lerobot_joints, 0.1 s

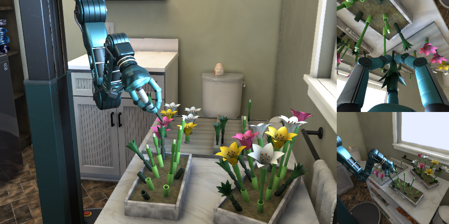R joints 58 21 133 7 -108 -141, 362 -299 217, 48 12 -87, -16 99 5, 6, tips 0 -11 151, 10 6 150, -9 5 151. Torso joints 673. Base. Camera 527 -1429 585, -10 94 -32, 99 10 0
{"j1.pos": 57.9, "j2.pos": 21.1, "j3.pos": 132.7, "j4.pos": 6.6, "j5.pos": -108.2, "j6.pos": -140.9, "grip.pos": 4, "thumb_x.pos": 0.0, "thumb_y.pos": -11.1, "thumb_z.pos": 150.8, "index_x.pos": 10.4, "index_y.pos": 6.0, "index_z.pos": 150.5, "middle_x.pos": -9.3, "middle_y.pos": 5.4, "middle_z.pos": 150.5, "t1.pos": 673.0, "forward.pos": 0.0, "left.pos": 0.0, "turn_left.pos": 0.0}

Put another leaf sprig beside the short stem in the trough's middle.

{"j1.pos": 65.8, "j2.pos": 22.8, "j3.pos": 126.5, "j4.pos": 9.2, "j5.pos": -105.1, "j6.pos": -139.2, "grip.pos": 0, "thumb_x.pos": 0.0, "thumb_y.pos": -1.3, "thumb_z.pos": 145.6, "index_x.pos": -2.6, "index_y.pos": 0.0, "index_z.pos": 142.5, "middle_x.pos": 3.7, "middle_y.pos": -0.7, "middle_z.pos": 142.5, "t1.pos": 673.0, "forward.pos": 0.0, "left.pos": 0.0, "turn_left.pos": 0.0}
